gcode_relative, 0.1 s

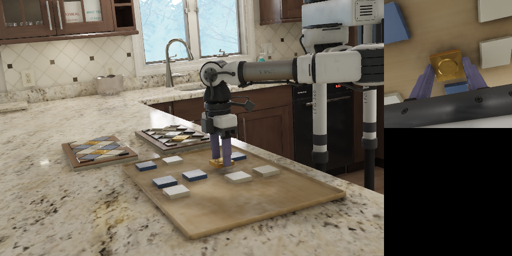R 662 40 38, 1 0 -100, 7 100 0, 49. Base. Camera 1201 925 348, -45 -87 -21, -88 48 -9

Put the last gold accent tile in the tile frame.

G91 G1 X-2.7 Y-16.2 Z5.7 A0.0 B0.0 C1.8 S43.1
